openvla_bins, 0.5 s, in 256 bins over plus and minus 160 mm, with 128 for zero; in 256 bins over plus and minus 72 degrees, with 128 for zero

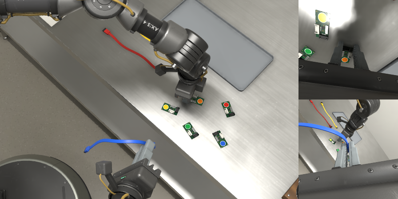R -4 107 963, 30 -65 70, 65 -40 -65, 6. L 117 -13 1299, 3 44 90, 39 -83 39, 24. Camera 1980, 0 -43 -90

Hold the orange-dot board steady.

128 128 128 128 128 128 0 118 112 90 127 134 132 34
